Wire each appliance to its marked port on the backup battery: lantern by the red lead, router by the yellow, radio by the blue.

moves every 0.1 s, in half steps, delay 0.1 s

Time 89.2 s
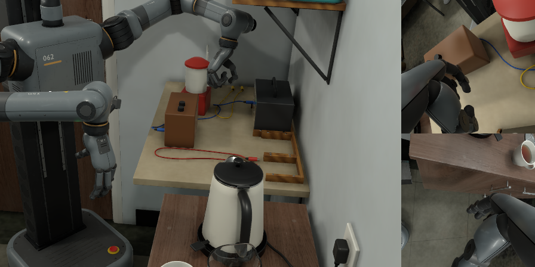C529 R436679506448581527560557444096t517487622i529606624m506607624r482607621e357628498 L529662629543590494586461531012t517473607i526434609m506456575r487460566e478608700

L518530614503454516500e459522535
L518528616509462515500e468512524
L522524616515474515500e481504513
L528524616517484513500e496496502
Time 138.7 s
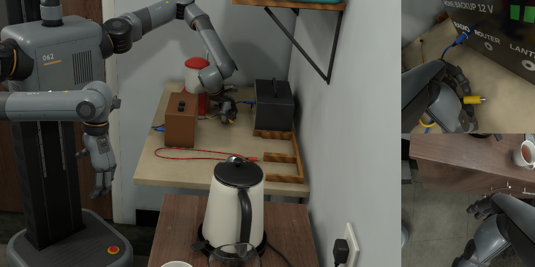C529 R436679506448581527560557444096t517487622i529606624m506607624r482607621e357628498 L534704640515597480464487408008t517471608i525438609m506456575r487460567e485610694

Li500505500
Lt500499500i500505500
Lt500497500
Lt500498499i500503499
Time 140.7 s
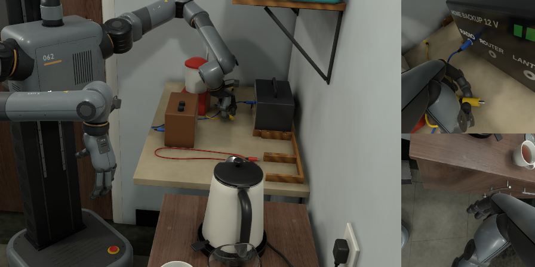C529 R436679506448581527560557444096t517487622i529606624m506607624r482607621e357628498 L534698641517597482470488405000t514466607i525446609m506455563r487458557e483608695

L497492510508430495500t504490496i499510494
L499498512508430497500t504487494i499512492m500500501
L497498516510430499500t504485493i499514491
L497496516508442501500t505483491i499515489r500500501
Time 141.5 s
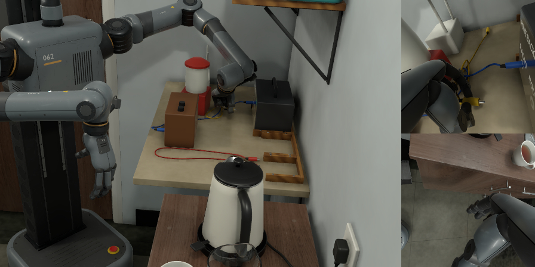C529 R436679506448581527560557444096t517487622i529606624m506607624r482607621e357627498 L533695647524597509545497411000t515466607i525446609m506455563r486457557e492613685

L508500499500500500500
L528500498500496498500
L544498497502494498500m500500501r500500501
L550498498502492498500
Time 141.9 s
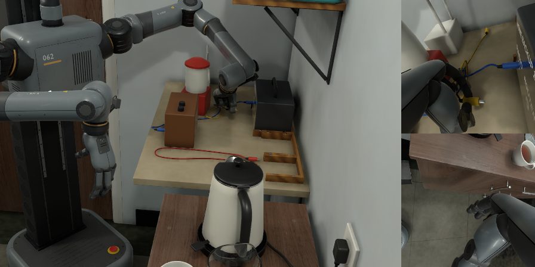C529 R435679506448581527560557444096t517487622i529606624m506607624r482607621e357628498 L536695647525596509546497411000t515466608i525445609m506455562r486457555e493614684

L548498498500494498500
L538498499500496498500
L528498500
L518500499t503491496
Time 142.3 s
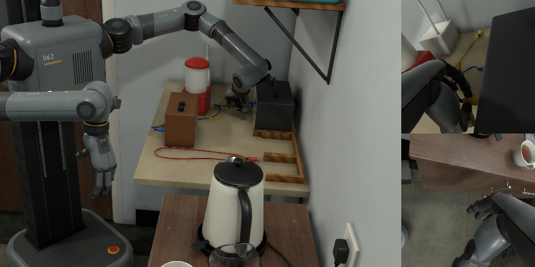C529 R436679506448581527560557444096t517487622i529606624m506607624r482607621e357628498 L546695646525596511550497413000t515467608i525445609m506455563r486457556e496616679

L510500499
L506500500
L506500500e503494492
L506500500
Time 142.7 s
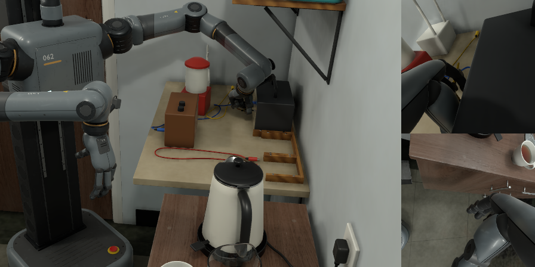C529 R436679506448581527560557444096t517487622i529606624m506607624r482607621e357628498 L549695646525596512550497413000t515467608i525445609m506455563r486457556e497617678

Lt503490496
L504500500t504488495i499511493
Lt504486493i499513491
L502500500t505485492i499515490
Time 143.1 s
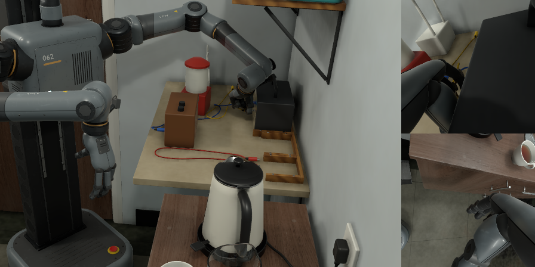C529 R435679506448581527560557444096t517487622i529606624m506607624r482607621e357628498 L550695646525596512550497413000t514466607i525445609m506455563r486457556e497616677

Lt506483491i499516488
Lt506481490i499518487
L504500500
L508500499
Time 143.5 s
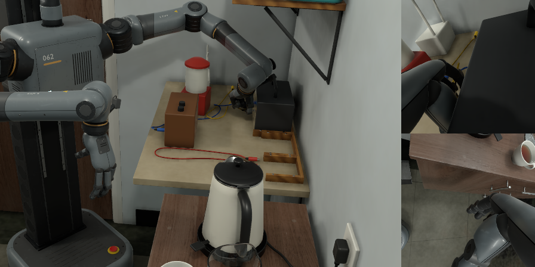C529 R436679506448581527560557444096t517487622i529606624m506607624r482607621e357628498 L550695646525596512550497413000t514466607i525446609m506455563r486457556e497616677

L508500499
L510498499
L510500499
L510500497
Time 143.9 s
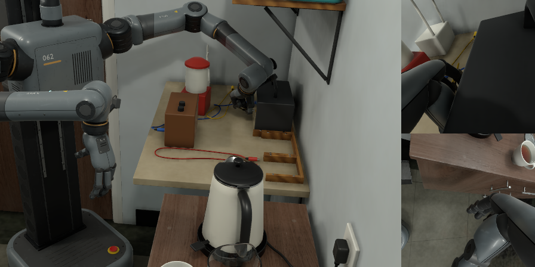C529 R435679506448581527561557444096t517487622i529606624m506607624r482607621e357628498 L551695646525596512550497414000t513464607i525445609m506455563r486457556e498617676

L512500497
L514500497
hold
hold
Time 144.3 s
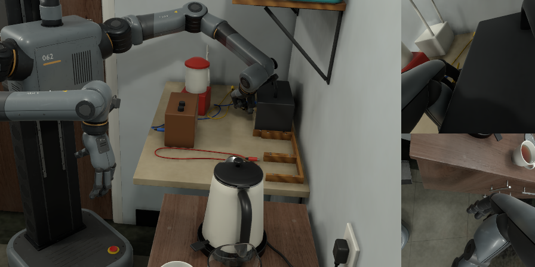C529 R435678506448581527561557444096t517487622i529606624m506607624r482607621e357628498 L551695646525596512550498414000t511463606i525445609m506455563r486457556e498617676

L506500500t508487493i499516489
L502500500t504494498i500507496
L502500500t500501500i500499500
hold
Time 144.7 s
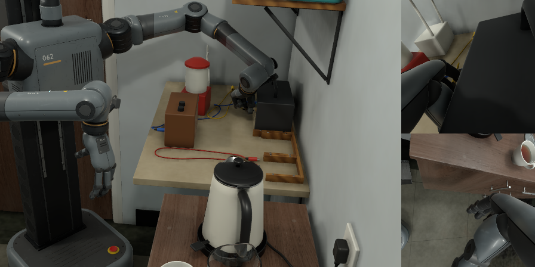C529 R435679506448581527560557444096t517487622i529606624m506607624r482607621e357628498 L551695646525596512550497413000t511463607i525445609m506455563r486457556e498617676

Lt500502500i500499500
L502502500t500502500i500498500
L498502500500502496500t500505500i500496499
L492504501503506492500t504512500i501488499m500501505r500501505
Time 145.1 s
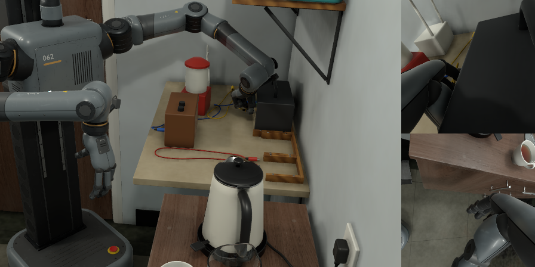C529 R435679506448581527560557444096t517487622i529606624m506607624r482607621e357628498 L552695646526596511550497413000t511465607i525443610m506455563r486457556e498617676

L486504501503510484500t505510501m500500506r500503506
L480504501504514478500t505505501i501493500m500500506r500502507
L480504501502516476500i500499500m500500506r500501505
L482504501501514480500t502499500m500501505r500500504
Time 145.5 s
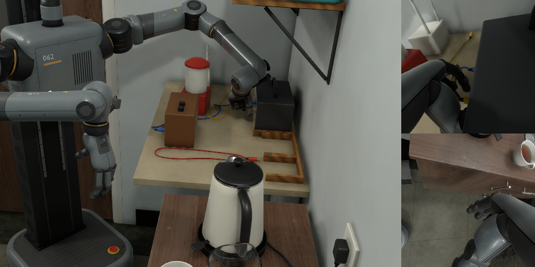C529 R436679506448581527560557444096t517487622i529606624m506607624r482607621e357628498 L550695646537592511543494410016t515476607i526432609m506455569r487460562e496615680

L488504501501510486500m500501504r500500503
L494504500501506492500
L498502500m500500501
Lm500500501
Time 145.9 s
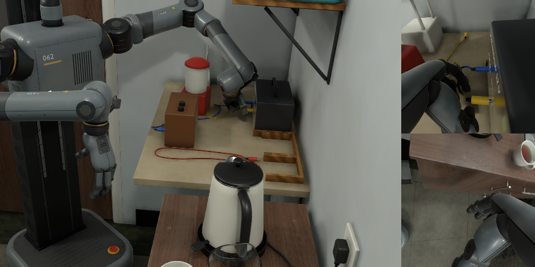C529 R436679506448581527560557444096t517487622i529606624m506607624r482607621e357628498 L547696646549587508534490407014t517475607i526433609m506456574r487460566e494614683

hold
hold
L498500500t500495500i499505500
hold
hold
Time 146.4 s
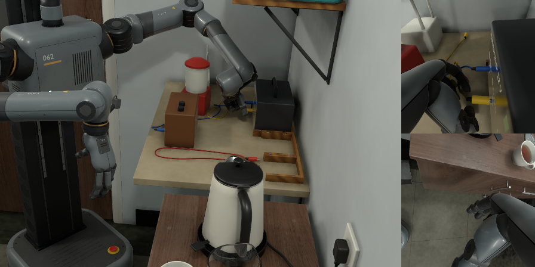C529 R436679506448581527560557444096t517487622i529606624m506607624r482607621e357628498 L547696646548587508534490407010t517473607i526435609m506456575r487460567e494614683

Li499505500
Lt500499500i499505500
Lt500499500i500505500
Lt500498500i500505500
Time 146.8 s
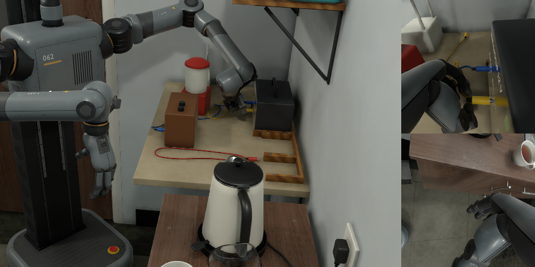C529 R436679506448581527560557444096t517487622i529606624m506607624r482607621e357628498 L547696646548587508534490407004t517469607i525441609m506456575r487460567e494614683

Lt500497500i500505500
Lt500496500i500505500
Lt500496500i500505500
Lt500501500i499506499
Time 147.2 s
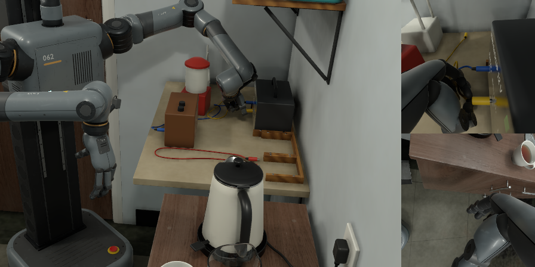C529 R436679506448581527560557444096t517487622i529606624m506607624r482607621e357628498 L547696646548587508534490407000t517467608i525446610m506456575r487460567e494614683

hold
Lt500499499
Lt501491497i499506496m500500499r500500499
Lt502484494i499511492m500500497r500500497
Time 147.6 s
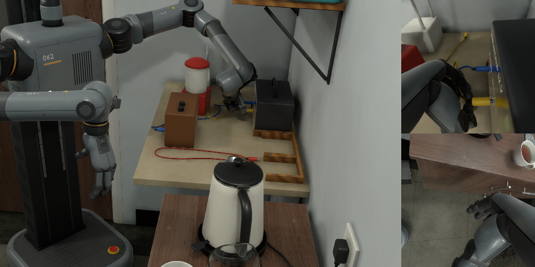C529 R436679506448581527560557444096t517487622i529606624m506607624r482607621e357628498 L547696646548587508534490407000t517468608i524449610m506456575r487460567e494614683

Lt503480491i499515488
Lt502486494i499512492m500500497r500500497
Lt502491496i499508495m500500497r500500497
L498498500t502491496i499509494m500500497
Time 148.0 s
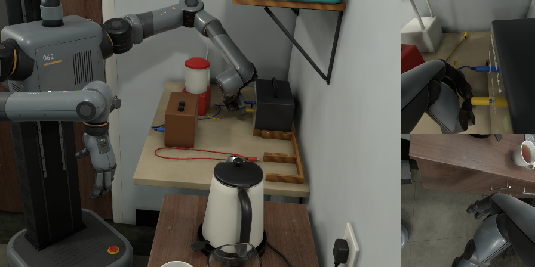C529 R436679506448581527560557444096t517487622i529606624m506607624r482607621e357628498 L547696646548587508534490407000t516465607i524449609m506456572r487460563e494614683

Lt502492497i499508495m500500497r500500497
Lm500500497r500500497
Lm500500497
Lm500500497r500499497
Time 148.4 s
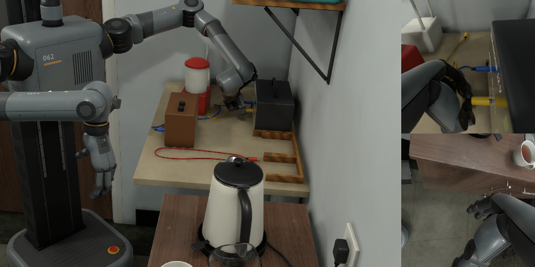C529 R436679506448581527560557444096t517487622i529606624m506607624r482607621e357628498 L547696646548587508534490407000t516465608i524449609m506456567r487459559e494614683

hold
Lm500500497
hold
Lm500499498r500499499
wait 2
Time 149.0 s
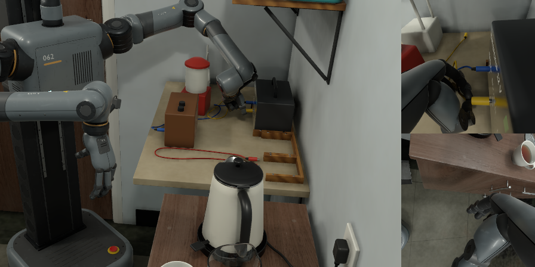C529 R436679506448581527560557444096t517487622i529606624m506607624r482607621e357628498 L547696646548587508534490407000t516465608i524449609m506455563r486458557e494614683

L502500500
L504498498
L506498498500500498500
L510498499t503490495i499510493
L512500497t503488494i499511492
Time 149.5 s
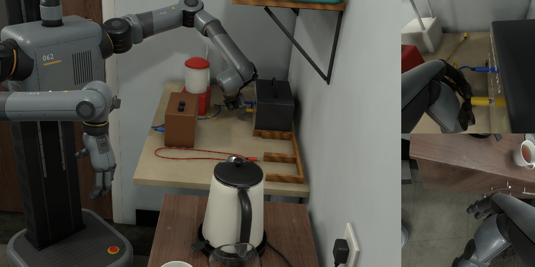C529 R435679506448581527560557444096t517487622i529606624m506607624r482607621e357628498 L547696646549587509534490407000t516465608i524449610m506455563r486458556e494614683

L514500497t504487494i499513491
L516500495t504486493i499514490
L518498495t505485493i499516489
Lt505485492i499517488
